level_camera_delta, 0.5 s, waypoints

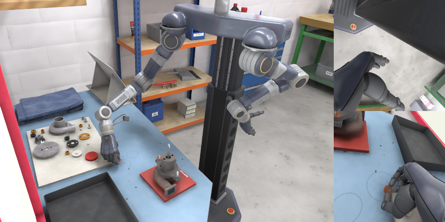R -204 858 988, 24 97 1, 10 -2 -100, 7, tips 18 30 107, 18 61 108, 6 43 68, -10 41 60, -21 40 55. L 489 739 1194, 90 14 42, 23 -96 -17, 96, tips 15 12 123, 21 -106 124, 4 -106 125, -13 -107 122, -28 -104 102. Base. Camera 869, 2 50 86, 100 -3 0

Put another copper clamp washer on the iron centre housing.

R515432443500470499496t499502498i500496498m500500500r500500500l500500500 L500500500 B500500500
